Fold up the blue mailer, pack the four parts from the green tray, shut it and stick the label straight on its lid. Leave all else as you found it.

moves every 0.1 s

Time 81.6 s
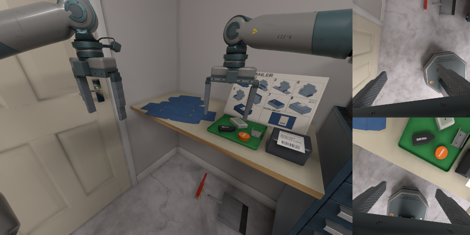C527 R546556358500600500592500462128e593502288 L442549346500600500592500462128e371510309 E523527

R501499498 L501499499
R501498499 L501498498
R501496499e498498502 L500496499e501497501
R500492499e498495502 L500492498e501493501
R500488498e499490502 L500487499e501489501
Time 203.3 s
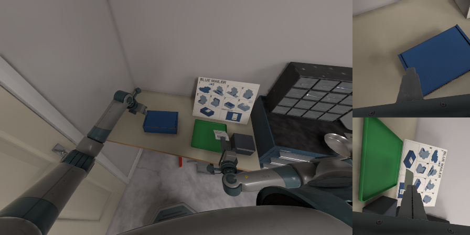C551 R564663346515526596503403526000e634618284 L446669397519589541591499459000e404625291 E488550

R417498538e437540535
R418497538500496500500e435534535
R418497538e433529535
R418498537500496500500e431525534
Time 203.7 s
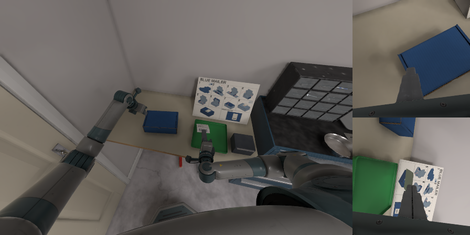C551 R538663358512526596502403526000e613630294 L447670397519589541591499459000e404625290 E488550

R418498537e429520532
R418498537500497500500e429516530
R420499536500497500500e428511528
R422501536500497501500e429508526
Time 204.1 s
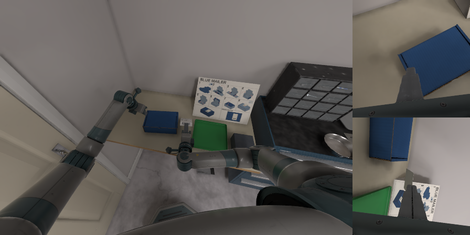C551 R513663371509525596501403525000e591636304 L447670397519589541591499459000e405625290 E488550

R425503535e430504522
R427506533e429502519
R429508532
R434509530499499500500
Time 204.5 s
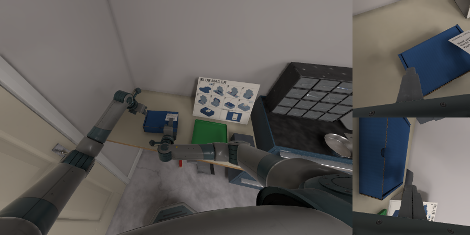C551 R489665382508525597502403525000e568637310 L447669397519589541591499459000e405625290 E488550

R452506521
R473503511
hold
hold
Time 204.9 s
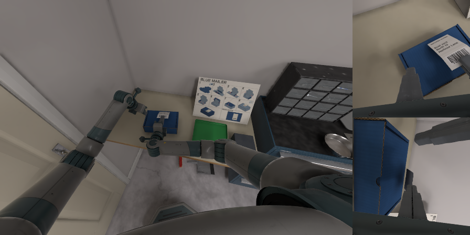C551 R478667387508525596501403525000e556637311 L447669397519589541591499459000e405625290 E488550

hold
hold
hold
hold
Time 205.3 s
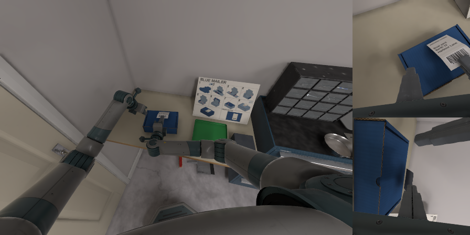C551 R477667387507526596501403526000e556637311 L447669397519589541591499459000e405625290 E488550

R501499499
R502499499
hold
R502499499
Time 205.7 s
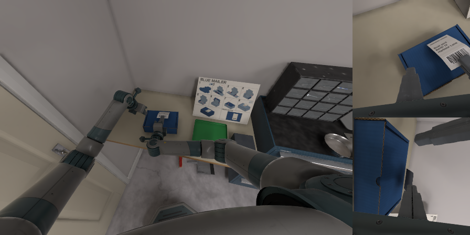C551 R477667387507526596501403526000e556637311 L447669397519589541591499459000e405625290 E488550

hold
hold
R501505499 L518499506
R502510498 L536500513
R502515496 L552501519500500501500
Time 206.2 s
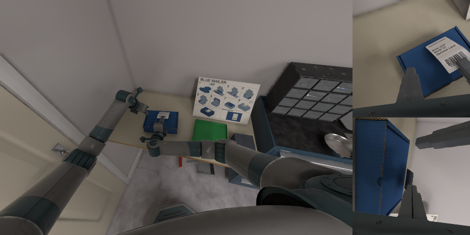C551 R478668387507526596501403526000e557637311 L451670399519589541591499459000e408625292 E488550

R502516495 L557501521
R501516493 L558501521
R500516493 L557503520
R500516493 L551514515
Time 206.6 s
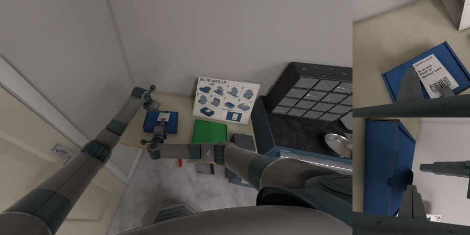C551 R478673386507526596501403526000e555639308 L468671405519589541591500459000e422621300 E488550

R500515495 L543525511
R500511496 L529529505
L516525502
L505515500
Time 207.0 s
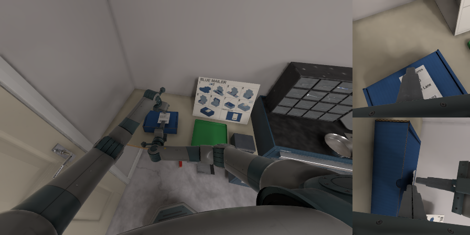C551 R478677385507526596501403526000e554640307 L479679408518589541591500459000e433620302 E488550

R500500498500500500510 L502507498501500500500
R500498498
R499497496 L500503498
R499496486e501500499
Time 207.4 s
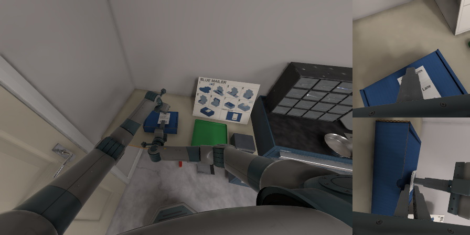C551 R478677385507526596501403526010e555640307 L480680409518589542591500459000e433621302 E488550

R498497473e501504494
R498502464e500508488
R497510463500500500490e498510484
R498520477
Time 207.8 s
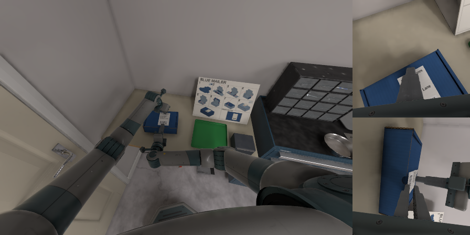C551 R477677377507526596502403526010e555642304 L480680409518589542591500459000e433621303 E488550

R499528493 L500503497
R501523503 L499504487
R500514504 L498504475
L497505464
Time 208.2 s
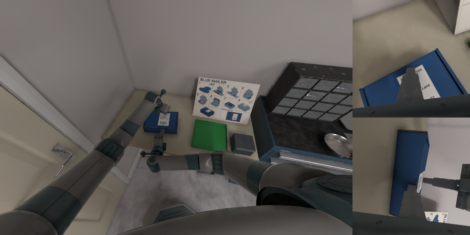C551 R477685374507526596501403526000e553644301 L480680407518589543591501459000e432623300 E488550

L496505457
L496505456
L496505456
L497505457e481519475
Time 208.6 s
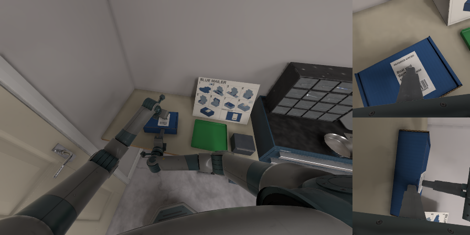C551 R477686374507526596501403526000e553644301 L479680395518588543591501459000e426631292 E488550

L497505459
L498505468
hold
hold
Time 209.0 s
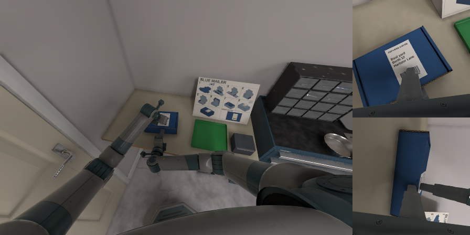C551 R477686374507526596501403526000e553644301 L478680386518588543591501460000e421635286 E488550

hold
L499504495
hold
R502497498500500500510 L498501496499500500510
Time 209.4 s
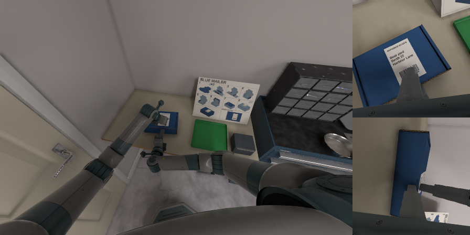C551 R477686374507526596501403526000e553644301 L478680385519589543591500459000e421635286 E488550

R508488483499500500508 L492485497500500500507
R516477468497500500526 L481468499501499500509
R528466463492500501500e539499500 L464460501504498499500
R538457470488500501540e547493507 L448464501506497497514
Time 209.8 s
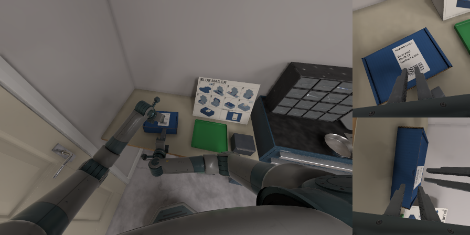C551 R482679366506531595502405531045e559645300 L472672385518588545592501461032e417634285 E488550

R545452479485500501528e550487513 L435473502508497497500
R545452485484500501500e547485514 L430478503508497496513
R533464490488500501500 L428479503509497497500
R519478494 L428479503509496496514
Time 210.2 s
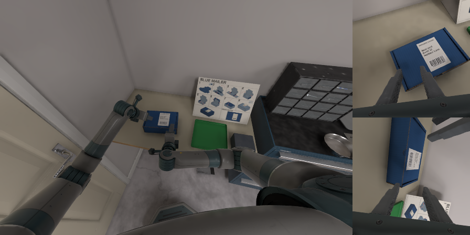C551 R495666361505546589503411546060e575641304 L450665386520583553593501464059e401634278 E488550

L428479503509496497500
R503496498 L431480503509496497500
L449485502
hold
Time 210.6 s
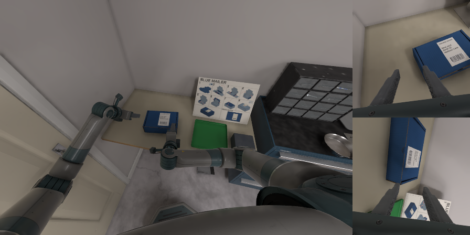C551 R496665361506547588503412546060e577640304 L430660387521577560594500467060e389632270 E488550

hold
hold
hold
hold
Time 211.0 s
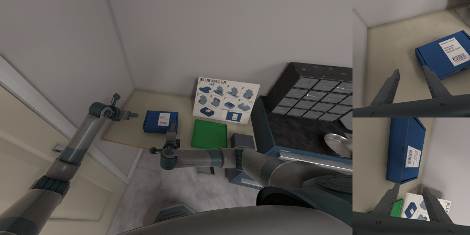C551 R496665361506547588503411546060e576640304 L429660387520577561595501468060e387631269 E488550

hold
hold
hold
L502499499
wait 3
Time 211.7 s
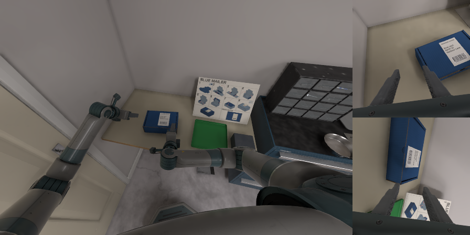C551 R496665361506547588503411546060e576640304 L429660387520577561595501468060e387631269 E488550

hold
hold
hold
hold
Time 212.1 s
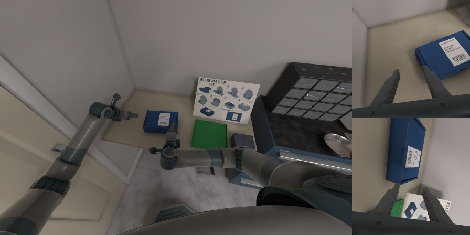C551 R496665361506547588503411546060e576640304 L429660387520577561595501468060e387631269 E488550

hold
hold
hold
hold
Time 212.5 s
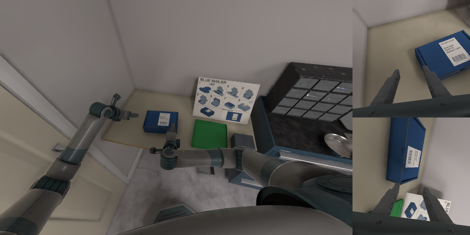C551 R496665361506547588503411546060e576640304 L429660387520577561595501468060e387631269 E488550

done
